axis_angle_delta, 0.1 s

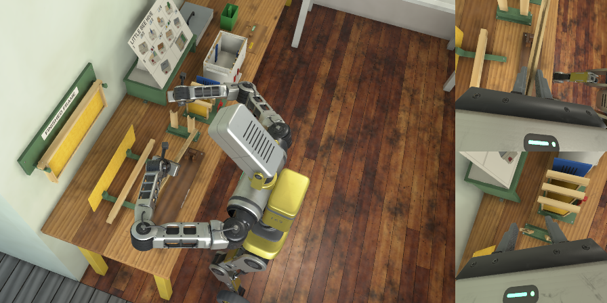R 557 -328 254, 33 -47 -82, -82 -58 0, 56. L 425 -22 218, 1 -61 -80, -100 -2 0, 18. Base. Camera -80 741 1781, 18 -50 -85, -91 -42 6

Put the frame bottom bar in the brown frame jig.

right position: 0.0 -0.1 0.0; rotation: 0.82 -0.27 0.50 0.1
left position: 0.0 0.0 0.0; rotation: 0.81 0.58 -0.10 0.1; gripper: 0.0
base: -1.4 0.0 3.6
